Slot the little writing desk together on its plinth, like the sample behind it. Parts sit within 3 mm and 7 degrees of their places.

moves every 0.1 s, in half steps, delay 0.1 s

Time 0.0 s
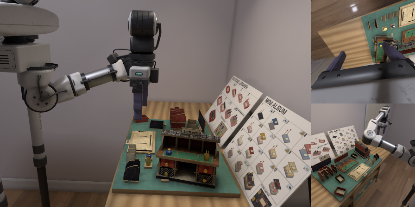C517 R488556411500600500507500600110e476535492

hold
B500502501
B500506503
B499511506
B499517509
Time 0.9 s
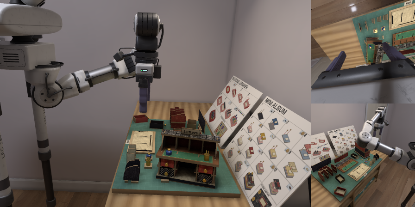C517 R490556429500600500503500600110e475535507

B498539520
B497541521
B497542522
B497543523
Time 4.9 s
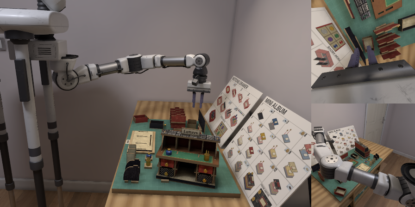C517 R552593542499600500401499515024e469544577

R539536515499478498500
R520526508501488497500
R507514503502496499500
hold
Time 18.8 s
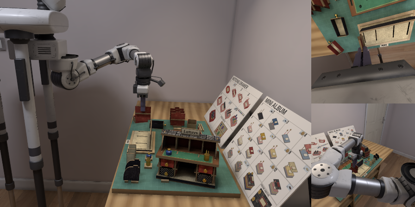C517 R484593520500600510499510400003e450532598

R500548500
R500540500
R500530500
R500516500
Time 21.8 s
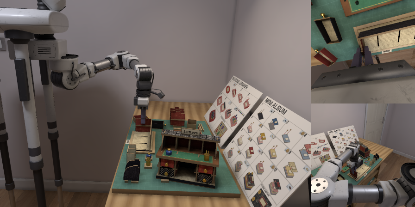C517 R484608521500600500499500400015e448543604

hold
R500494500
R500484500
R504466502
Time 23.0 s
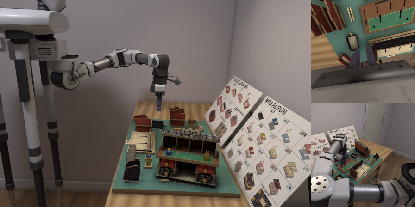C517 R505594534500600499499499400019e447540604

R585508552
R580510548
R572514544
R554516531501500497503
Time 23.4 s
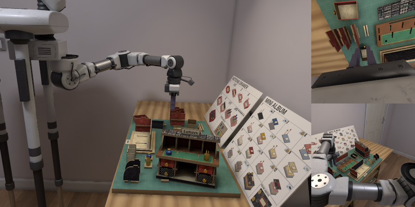C517 R522596544500600499499499400019e451542601

R531518518
R513514506
hold
R500502500
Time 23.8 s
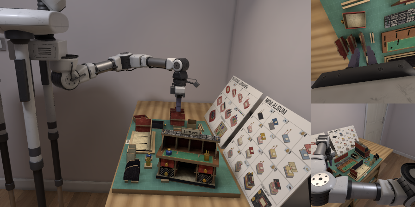C517 R528600548501600500499500400022e453545599

hold
hold
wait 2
R500508500
R500516500
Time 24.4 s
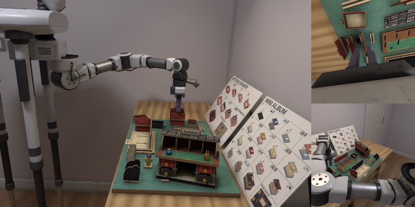C517 R528600548501600500499500400022e453545599

R500530500
R500538500498500501500
R500534500
R500522500
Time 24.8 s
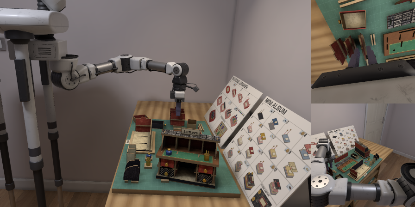C517 R528606548500600499500499400022e453548600

R500512500
R500504500
hold
R500498500501500502478
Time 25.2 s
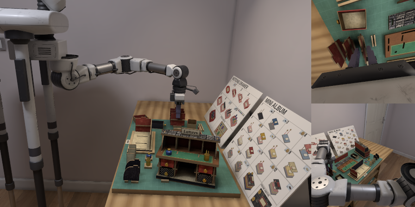C517 R528608548500600499500499400022e454549600

hold
R500500500500500500500
hold
hold
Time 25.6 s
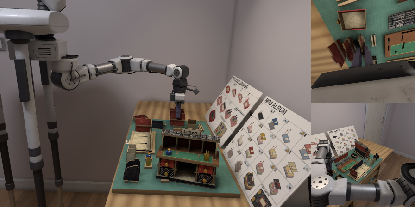C517 R528608548500600499500499400004e454549600

hold
R500498500
R499488498
R497474495
R485452484502500499500
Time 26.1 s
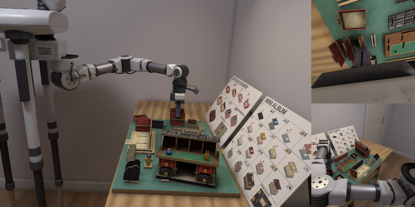C517 R528607548500600499500499400003e454548600

R470434472503500501500
R453430457503500501500
R440438446503500501500
R430446438506500501500e497466492
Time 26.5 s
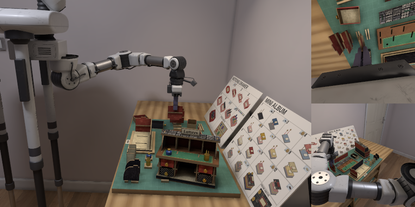C517 R522595542500600501499501400003e452541599

R428452435506500501500
R427458433506500501500
R427460433506500501500
R426458431506500501500
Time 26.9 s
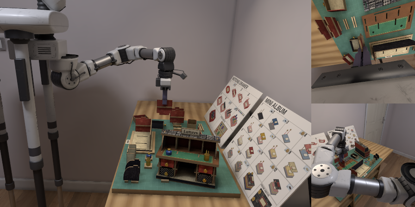C517 R507585529501600505500505400003e452534597

R426462431
R426484431504500499500
R429510436506500501500
R448548450
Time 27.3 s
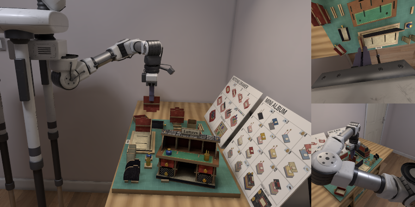C517 R491578514501600509500509400003e454526591

R469574470501500502500
R487576487
R495564496
R500556500
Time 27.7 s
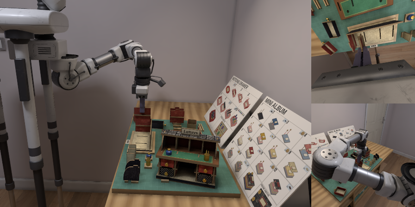C517 R484590507500599511499511401003e458528586

R500552500e509530503
R500544500
R500534500
R502518499
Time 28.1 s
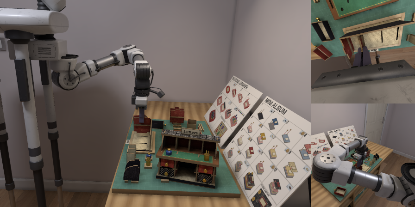C517 R483602506500599511499511401003e460534587

R500506500
hold
hold
R503502501
R504506499
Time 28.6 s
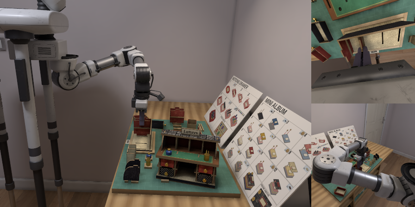C517 R484604506500599511499511401003e461535587

R503506498
R501504497
hold
R499502498497500499500
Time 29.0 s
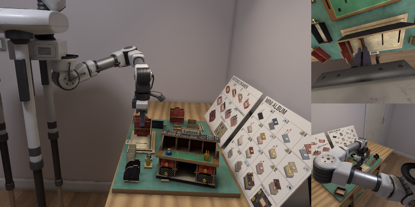C517 R484605506500599511499511401003e461536586

R499502503493500500500
R501504509486500500500
R501506509484500501500
R500508507488500500500
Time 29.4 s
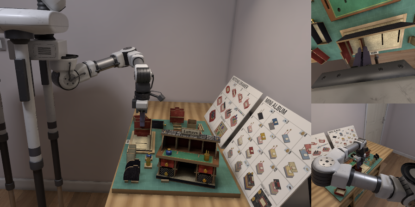C517 R484606507500600506499506400003e459537590

R501510504
R501512502
R501508502500500500500
hold
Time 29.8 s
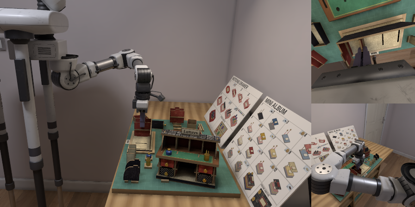C517 R484607508500600500499500400003e457540593

hold
hold
R500502500500500500512
hold
hold
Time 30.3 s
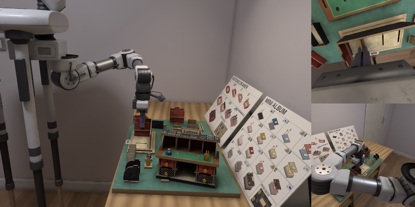C517 R484607508500600500499500400003e457540594

hold
R500494500
R500482500
R502460503
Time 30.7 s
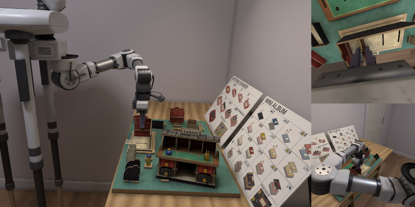C517 R484607508500600500499500400015e457540594

R507434507
R520422523
R538428542
R554450560500500500503
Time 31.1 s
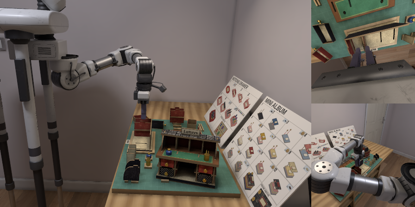C517 R486595510500600500499500400015e454535595

R565478572
R569502579
R572514580
R572518580e492528517
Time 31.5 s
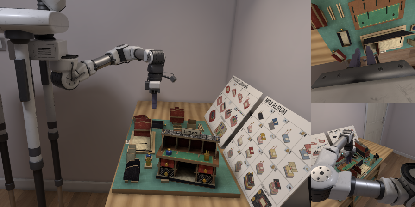C517 R499589525500600499499499400018e449535600

R572520580
R569520579502500499503
R571518578
R568520575
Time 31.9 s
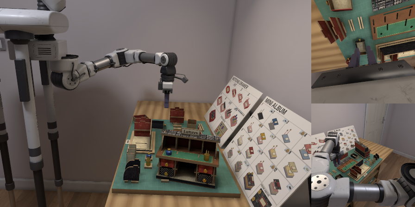C517 R514593542500600500499500400021e448540603

R562524569
R547524553
R528522532
R513516513
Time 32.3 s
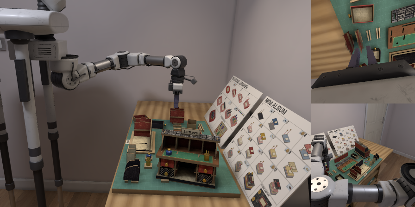C517 R526598556500600500499500400021e449544603

R505508504500500500500
hold
hold
hold
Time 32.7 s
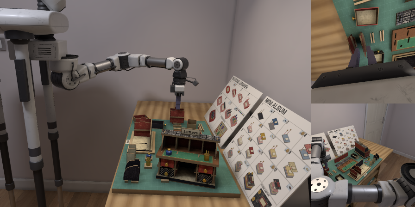C517 R528600558500600500499500400021e450545603

R500506500
R500516500
R500530500
R500536500
R499532498
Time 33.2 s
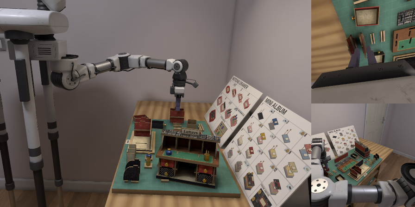C517 R528603558500600500499500400021e450546603

R499522498
hold
R500504500499498498500
R500500500499498498479
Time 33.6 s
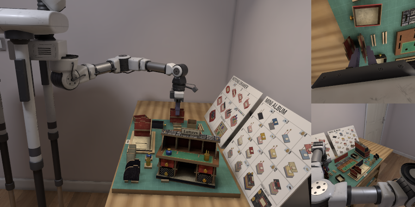C517 R528608558500600500499500400021e450549603

hold
hold
hold
hold
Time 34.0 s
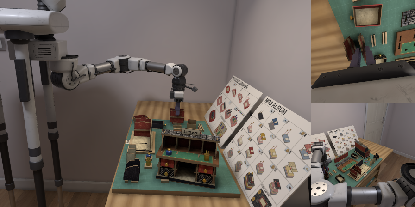C517 R528608558500600499500499400009e450549604

hold
R500498500
R499488498
R497474495
R488454482502500499500
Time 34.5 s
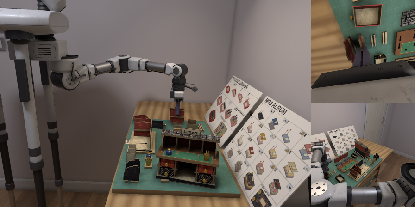C517 R528607558500600499500499400003e450548604

R477438465503500501500
R463436443
R454446427503500501500
R447458420503500501500
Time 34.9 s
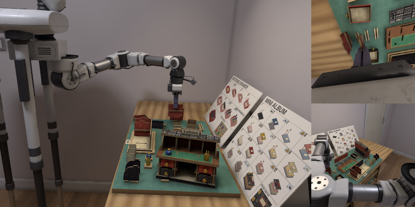C517 R523596551501600501500501400003e449542602

R445464417503500501500
R445466417503500501500
R444468415504500502500
R444468415504502502500
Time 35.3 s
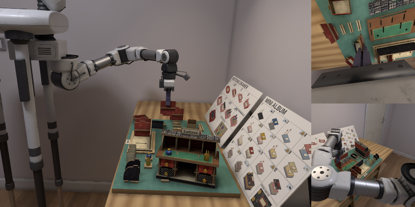C517 R512588533501600503500503400003e451535598

R444468415503502501500e524476460
R445468417503500501500
R447470415503500501500
R446472414503500501500
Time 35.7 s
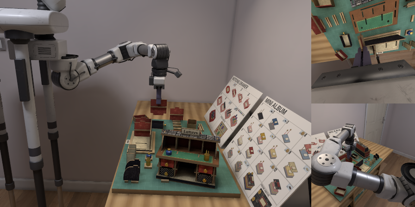C517 R500581515501600506500506400003e456529590

R444476415504500499500
R446498418
R449528423503500501500e537518444
R464560445e543552460
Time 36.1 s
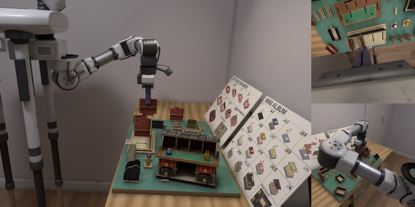C517 R489577497501600509500509400003e461522577

R481578467e533556478
R491574487
R498562497
R500556500
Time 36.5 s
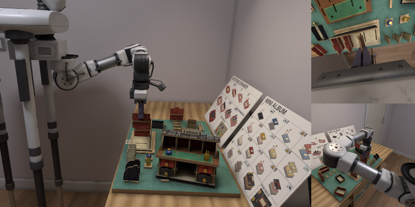C517 R483591489500599510500510401003e468532571

R501552502
R500542500
R500530500
R500518500
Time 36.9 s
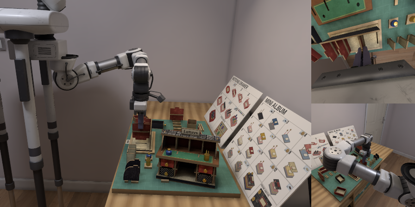C517 R484602489500599510500510401003e469537572

hold
hold
hold
R502502499
R502506499503500501500
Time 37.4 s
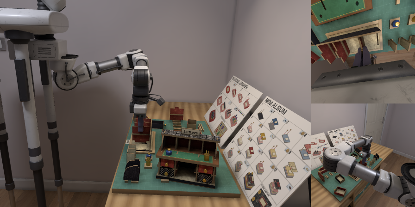C517 R484604489501599510500510401003e470538572

R501508497
R499504496
R499502496
R501502497497500499500
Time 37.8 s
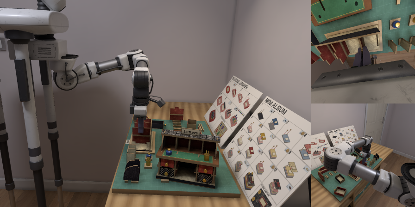C517 R484605488500599511500511401003e470538570

R502502503490500499500
R501504509484500501500
R501508509484500501500
R500508507490500499500
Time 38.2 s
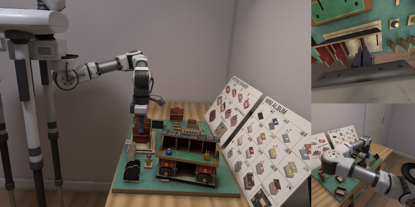C517 R484606489500600504500504400003e469540574

R499510503494500499500
R499512503
hold
R500504500
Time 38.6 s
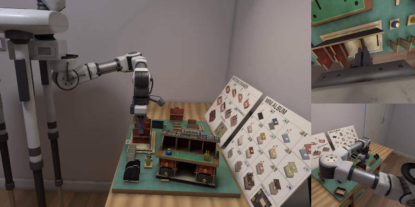C517 R484607490501600500500500400003e468542578

hold
hold
R500504500500500500512
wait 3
R500502500
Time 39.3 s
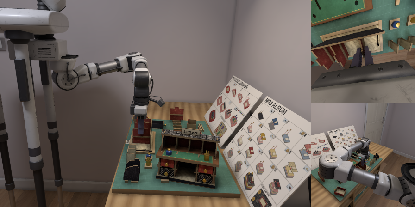C517 R484608490501600500500500400015e468542578

hold
R500492500
R500480500
R502460503
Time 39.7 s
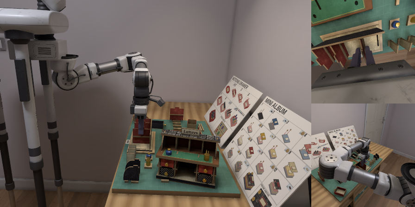C517 R484607490501600500500500400015e468542578

R506436508
R515422526
R527424549e474478534
R539446570
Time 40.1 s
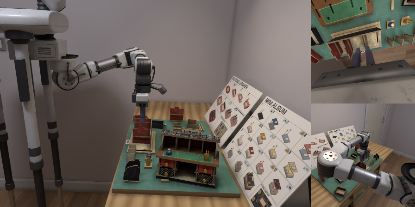C517 R486593494501600500500500400015e465536580

R549474585
R553498592501500502503
R554510593
R553514592
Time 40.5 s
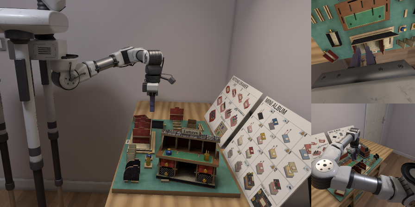C517 R496588511500600500500500400017e458536591

R553514592
R553514592
R554514593
R554514593
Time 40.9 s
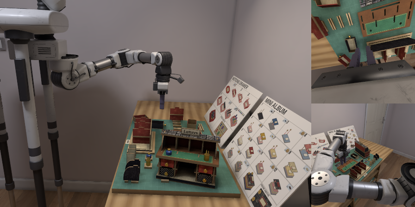C517 R507591531500600500500500400018e451540600

R553514592501500497503
R553514592
R553514592500500500500
R551514588
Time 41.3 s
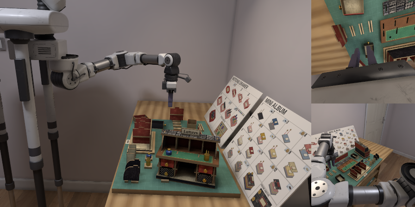C517 R518594551500600500500500400021e447543605

R547518582
R537520564
R524520540
R511516517
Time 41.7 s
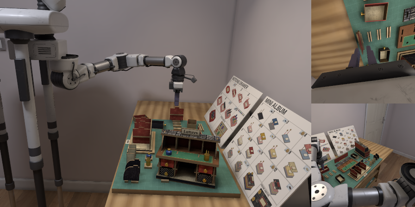C517 R527598567500600499500499400021e446546606

Re501514502
hold
hold
hold
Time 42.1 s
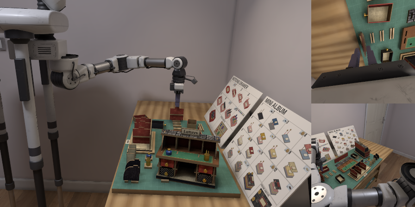C517 R528600568500600500500500400021e447548606

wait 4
R500506500
R500516500
R500530500
R500538500
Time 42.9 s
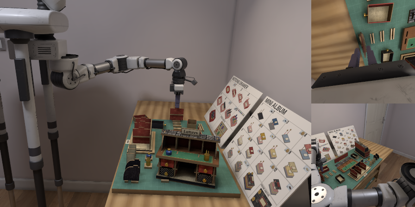C517 R528602568500600500500500400021e447549606

R500534500
R500524500
R500512500
hold
